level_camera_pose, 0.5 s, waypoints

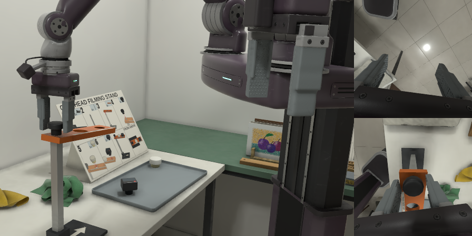R -269 235 869, -1 100 -2, -97 -1 25, 49. L 124 76 459, 0 100 1, 26 1 -96, 94. Base. Camera 1333, 1 23 97, 100 -4 0
R433559467499600498403499525049 L531519365500600501526501404094 B500500500

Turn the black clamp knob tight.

R433559467499600498435498424049
